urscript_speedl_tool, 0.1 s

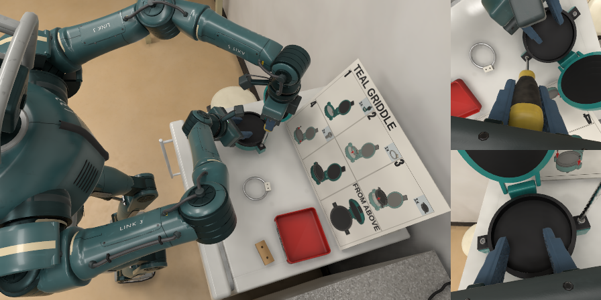R 87 834 479, 62 69 38, 52 0 -85, 46. L 149 693 421, 0 100 0, 42 0 91, 29. Base. Camera 1743, 4 90 43, 100 -4 0

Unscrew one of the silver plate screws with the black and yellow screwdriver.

speedl(in_tool([0.000, 0.000, 0.000, 0.00, 0.00, 0.00]), a=5) # right
rq_move(149) # right
speedl(in_tool([0.008, -0.019, 0.003, -0.01, 0.00, 2.14]), a=5) # left
rq_move(254) # left
set_base([0.000, 0.000, 0.00])
